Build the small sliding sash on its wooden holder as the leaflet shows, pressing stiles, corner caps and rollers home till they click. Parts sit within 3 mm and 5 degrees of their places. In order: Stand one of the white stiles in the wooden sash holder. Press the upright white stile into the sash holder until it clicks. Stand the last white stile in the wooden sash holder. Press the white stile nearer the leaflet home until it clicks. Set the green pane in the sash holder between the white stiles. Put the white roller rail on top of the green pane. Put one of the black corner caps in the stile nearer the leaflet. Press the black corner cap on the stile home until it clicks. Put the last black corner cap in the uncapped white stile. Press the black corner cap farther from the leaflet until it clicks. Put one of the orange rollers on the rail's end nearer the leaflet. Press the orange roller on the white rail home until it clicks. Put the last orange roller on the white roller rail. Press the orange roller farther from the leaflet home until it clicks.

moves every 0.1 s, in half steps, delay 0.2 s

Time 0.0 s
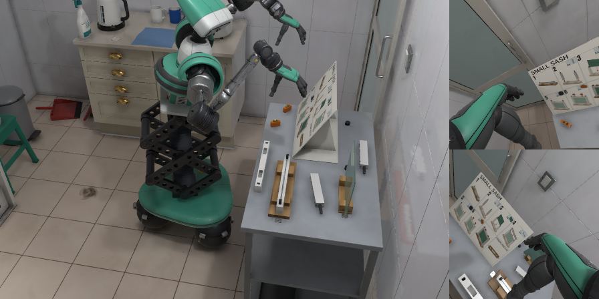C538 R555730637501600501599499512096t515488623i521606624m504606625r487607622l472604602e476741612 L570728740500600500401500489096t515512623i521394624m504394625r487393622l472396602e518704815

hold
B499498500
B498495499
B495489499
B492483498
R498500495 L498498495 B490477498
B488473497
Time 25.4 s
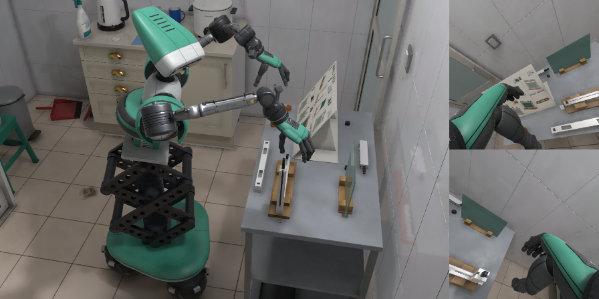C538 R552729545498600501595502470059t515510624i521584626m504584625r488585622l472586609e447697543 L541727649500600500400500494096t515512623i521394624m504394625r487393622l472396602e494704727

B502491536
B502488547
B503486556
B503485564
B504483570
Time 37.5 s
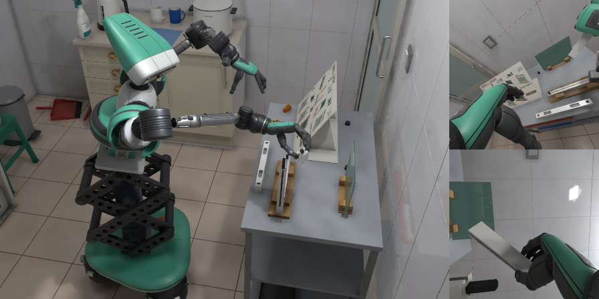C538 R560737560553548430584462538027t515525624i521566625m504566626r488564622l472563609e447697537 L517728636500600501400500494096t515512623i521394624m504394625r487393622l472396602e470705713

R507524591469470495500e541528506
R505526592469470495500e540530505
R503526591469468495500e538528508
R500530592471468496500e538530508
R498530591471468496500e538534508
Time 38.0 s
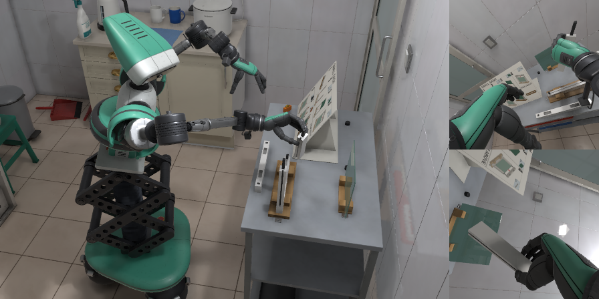C538 R563743585574525437568473569027t515525624i521566625m504566626r488564622l472563609e458704540 L517728636500600501400500494096t515512623i521394624m504394625r487393622l472396602e470705713

R495530590471470496500t501523493m500494498r500494498e538532513
R490534590469470495500e537534515
R488532589469470495500e536542512
R485534586471470496500e532532517
R482530578474472495500e527524519
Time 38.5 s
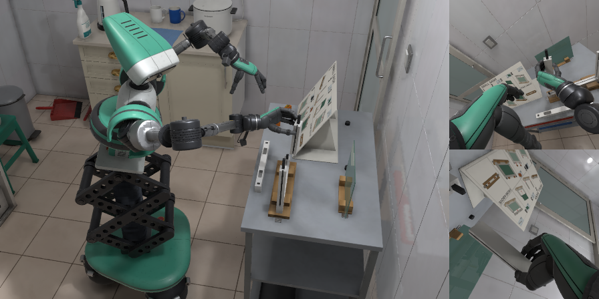C538 R561751610589506455545494589027t515524624i521566625m504565626r487564622l472563609e468713543 L517728636500600501400500494096t515512623i521394624m504394625r487393622l472396602e470705713

R481526566478478495500e523520517
R485522548486484498500e518516515
R492510527492492499500
hold
hold
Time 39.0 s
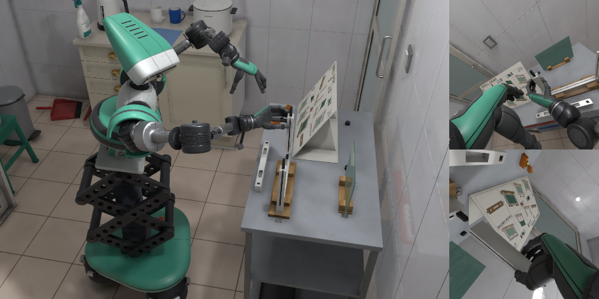C538 R558757625596497471530508595027t515524624i521566625m504565626r487563622l472563609e473717547 L517727636500600500400500494096t515512623i521394624m504394625r487393622l472396602e470704713

hold
hold
hold
R498496499
hold
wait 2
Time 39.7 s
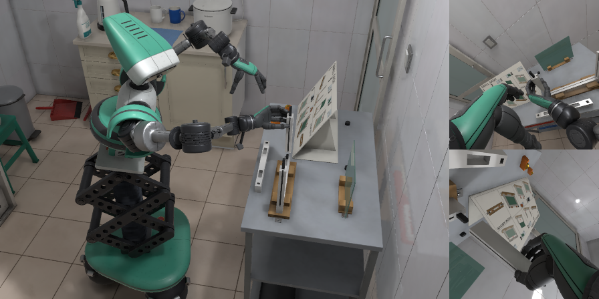C538 R558757626596497471530508595027t515524624i521566625m504565626r487563622l472563609e474717548 L517728636500600500400500494096t515512623i521394624m504394625r487393622l472396602e470705713

R501502498
R501506498
R501510498499500502500
R503510499498500504500
R503510499498500504500
R501510498
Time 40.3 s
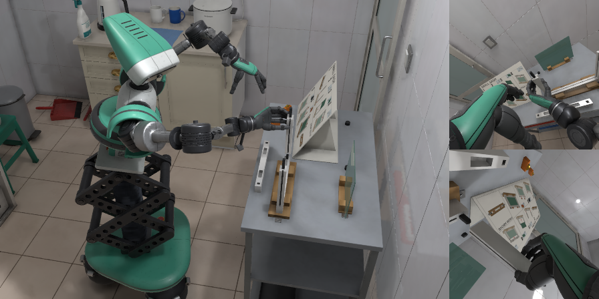C538 R558758625596497471529509595027t515524624i521566625m504565626r487563622l472563609e474717548 L517728636500600500400500494096t515512623i521394624m504394625r487393622l472396602e470705713

R500510500499500502500
R500510500
R500510500
R498510499
R497510501
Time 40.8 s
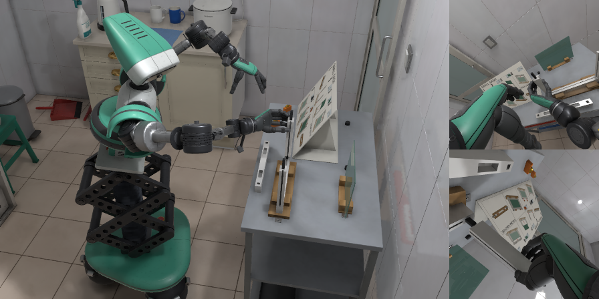C538 R559762625596499471529510595027t515524624i521566625m504565626r487563622l472563609e474718548 L517728636500600500400500494096t515512623i521394624m504394625r487393622l472396602e470705713

R497510501
R500510500
R500510500
R500512500
R497510501t499523493
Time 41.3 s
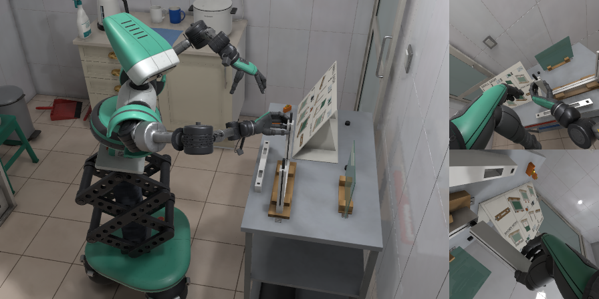C538 R559765625596499471529510595027t515524624i521566625m504565626r487563622l472563609e475720549 L517728636500600500400500494096t515512623i521394624m504394625r487393622l472396602e470705713

R497506501
hold
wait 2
R500500500t499514497i500491498m500497499r500497499
R501502498t500502500i500499500m500499500r500499500
Rt500499500i500501500m500501500r500501500l500501500
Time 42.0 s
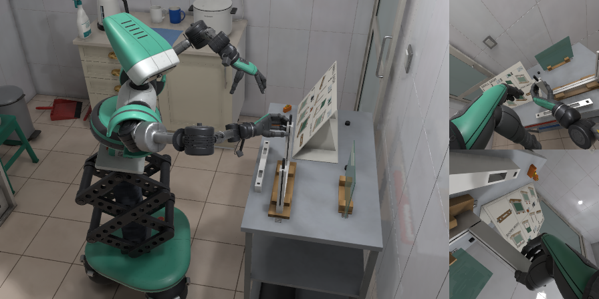C538 R558766625596499471529510595027t515524624i521566625m504565626r487563622l472563609e476721549 L517728636500600500400500494096t515512623i521394624m504394625r487393622l472396602e470705713

R496500500t500499500i500502500m500502500r500502500l500502500
R477498507t500499500i500502500m500503500r500503500l500503500
R461496513t500498500i500502500m500503500r500503500l500503500
R459496512t500494500i500506500m500508500r500510500l500510500
R467498509t500490500i500511500m500512500r500515500l500516500
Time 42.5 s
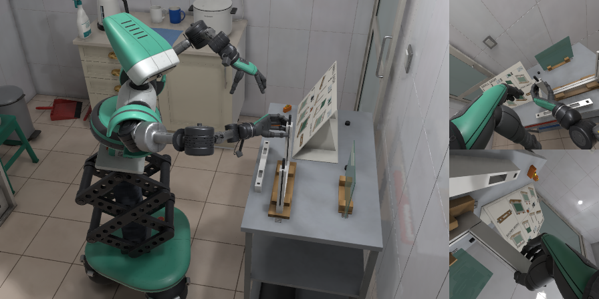C538 R557767625596499471529510595032t515522625i521569626m504568626r487566622l472565609e476721549 L517728636500600500400500494096t515512623i521394624m504394625r487393622l472396602e470705713

R482500505t500491500i500512500m500512500r500513500
Rr500508499l501508500
Rm500503499l500505500
hold
hold
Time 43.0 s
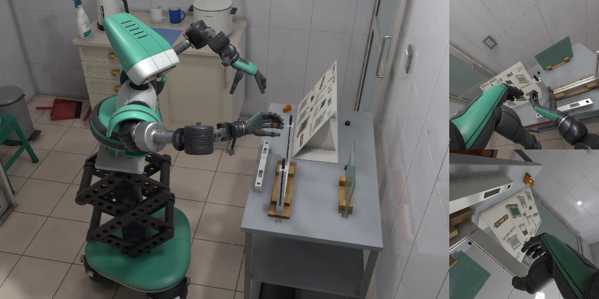C538 R550766628596499471529510595056t515512625i521582626m504582626r487582622l473582610e476720549 L517728636500600500400500494096t515512623i521394624m504394625r487393622l472396602e470705713

hold
R497470501t500504499i500497499m500497500r500496500l500498500 L490484517
R497438501t500505500i500496500m500495501r500495500l500496500 L481468537
R497414501t500505500i500495500m500495500r500495500 L470452557
R497408501t500504500i500495500m500495500r500495500l500497500e470464484 L464444565500502500500
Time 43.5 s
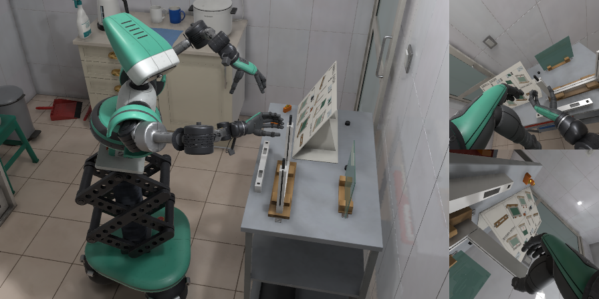C538 R550763627596499471529510595053t515513624i521581625m504581625r487581621l472584610e474717548 L516726638500600501400500494096t515512623i521394624m504394625r487393622l472396602e469704716

R500404500t500504500i500495500m500494500r500495500l500497500e470478478 L465440568e461476553
R500406500t500504500i500495500m500495500r500495500l500497500e471480481 L467442564e453468547
R501416498t500504500i500495500m500495500r500495500l500497500 L471450555502498501500e462476536
R498432499t500504500i500495500m500495500r500495500l500497500 L477462542e476490524
R500460500t500504500i500495500m500495500r500496500l500497500 L487480523
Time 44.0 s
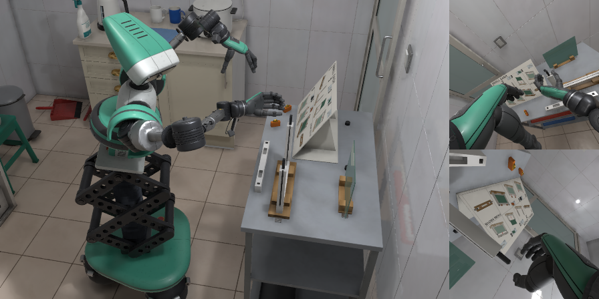C538 R550741628596499471529510595040t515519624i521574626m504573625r487574621l472579610e467711544 L508713653500600500400500495096t515512623i521394624m504394625r487393622l472396602e461699726

R500488500t500504500i500495500m500495500r500496500l500496500
Rt500504500i500495500m500495500r500496500
Rt499505500i500495500m500495500r500496500l500496500 L501498498500500500500
Rt499505500i500494500m500495500r500496500l500496500
Rt500505500i500494500m500495500r500496500l500496500
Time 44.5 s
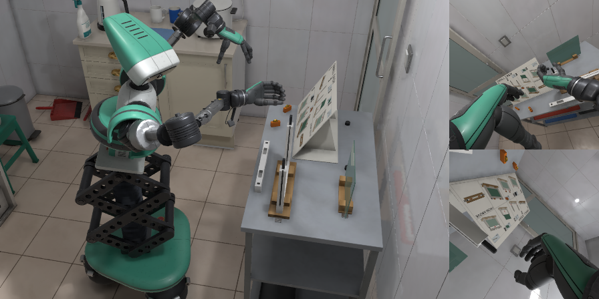C538 R549731628596499471529510595026t516525625i521566626m504565625r487567621l472574610e464707544 L505708659500600501400500494096t515512623i521394624m504394625r487393622l472396602e457698730

Rt500505500i500494500m500495500r500496500l500495500
Rt500505500i500494500m500494500r500496500l500494500 L498498499
Rt500505500i500494500m500494500r500496500l500494500
Rt500505500i500494500m500494500r500495500l500494500
Rt500505500i500495500m500495500r500495500l500494500
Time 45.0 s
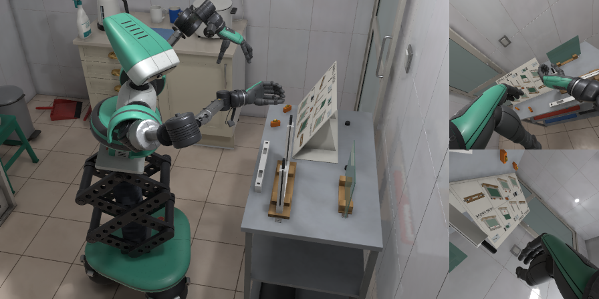C538 R549731628596499471529510595010t515532625i521557626m504557626r487560621l472566610e464707544 L505707659500600501400500494096t515512623i521394624m504394625r487393622l472396602e457698730

Rt500505500r500495500l501494500
R502496496t500505500r500495500l501493500
R514478480504502495500t500502499i500499499l500494499e489496491
R530446448511504490500t500506498i499497499m500499499e471494476
R546410407519508482500t501506498l500499500e452492461 L500500500
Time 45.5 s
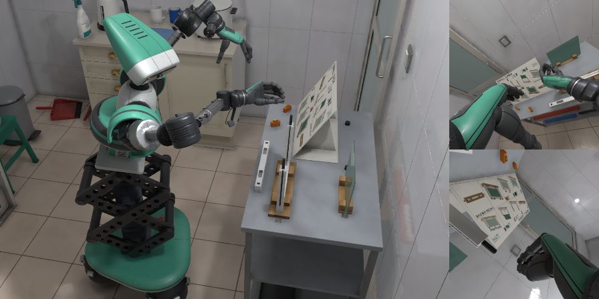C538 R550731627596499471529510595000t515539625i521551626m504550626r487552622l473555610e464706543 L505707659500600501400500494096t515512623i521394624m504394625r487393622l472396602e457698729

R550382369525510478500t501505498e435496449
R544368340529510476500i500498499e423506441
R530370322529508476500t501504499e421518442
R513384321528506477500e425528447
R500406335526506481500e435532455
